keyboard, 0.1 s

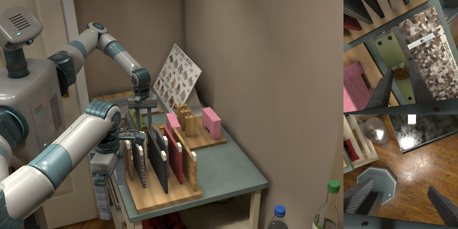R -184 766 869, 0 100 0, -19 0 -98, 128. L -163 1037 1649, 0 100 0, -100 0 0, 37. Base. Camera 1146, -2 51 86, 100 4 0

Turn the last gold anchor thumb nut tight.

-
